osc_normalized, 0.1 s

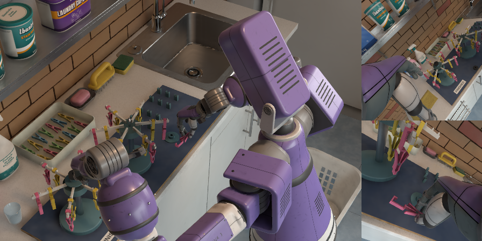R 399 -207 75, 0 6 -100, 99 -15 -1, 7, tips 15 33 125, 24 54 126, 7 55 126, -10 43 56. L 329 399 449, 0 0 -100, -92 39 0, 90, tips 15 6 124, 23 -99 125, 6 -99 125, -10 -40 66. Base. Camera -263 1072 1477, 35 -65 -68, -88 -48 1

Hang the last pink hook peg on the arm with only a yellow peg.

[0.033, -0.008, 0.019, 0.106, 0.003, 0.014, 1.00, 0.000, 0.000, 0.000, 0.000, 0.000, 0.000, 0.000, 0.000, 0.000, 0.000, 0.000, 0.000, 0.000, 0.000, 0.000, 0.000, 0.000, 0.000, -0.88, 0.000, 0.000, 0.000, 0.000, 0.000, 0.000, 0.000, 0.000, 0.000, 0.000, 0.000, 0.000, 0.000, 0.000, 0.000]
